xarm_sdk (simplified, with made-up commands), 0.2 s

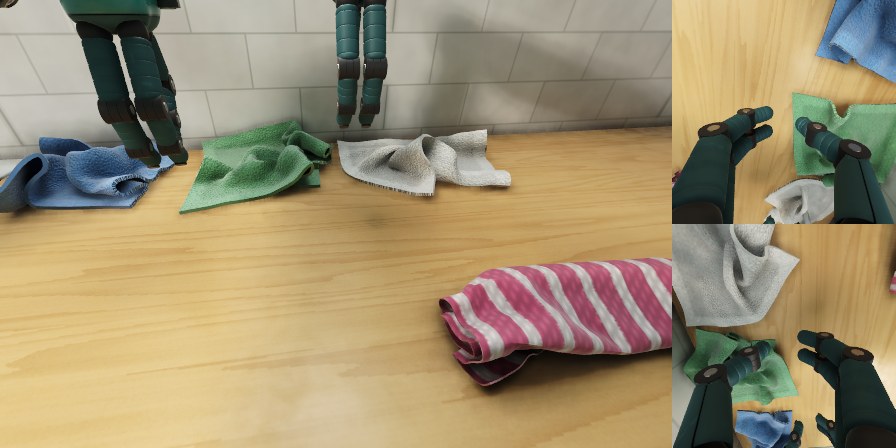R 510 -96 989, 0 0 -100, -100 9 0, 30, tips 0 -24 146, 12 23 146, -12 23 146. L 487 90 969, 1 -1 -100, 100 8 1, 24, tips 0 21 146, 12 -20 146, -12 -20 147. Base. Head -11 35. Camera 195 -17 1060, 80 -16 -57, -19 -98 0
right.set_servo_cartesian([510.2, -95.8, 989.0, -180.0, 0.1, -95.4])
right.set_gripper_position(199)
right.move_thumb(0.0, -23.8, 145.5)
right.move_index(11.5, 22.8, 146.5)
right.move_middle(-11.5, 22.9, 146.5)
left.set_servo_cartesian([487.4, 90.1, 968.5, 179.7, 0.5, 94.9])
left.set_gripper_position(164)
left.move_thumb(0.0, 21.4, 145.7)
left.move_index(11.5, -19.9, 146.4)
left.move_middle(-11.5, -20.1, 146.5)
base.move(0.0, 0.0, 0.0)
head.move(-11.0, 34.9)

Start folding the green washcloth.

right.set_servo_cartesian([510.4, -96.5, 988.7, -180.0, 0.1, -95.4])
right.move_thumb(0.0, -24.1, 145.6)
right.move_index(11.5, 23.4, 146.5)
right.move_middle(-11.5, 22.5, 146.5)
left.set_servo_cartesian([491.9, 89.2, 963.4, 179.7, 0.5, 95.6])
left.set_gripper_position(151)
left.move_thumb(0.0, 20.4, 145.7)
left.move_index(11.5, -18.9, 146.4)
left.move_middle(-11.5, -19.1, 146.5)
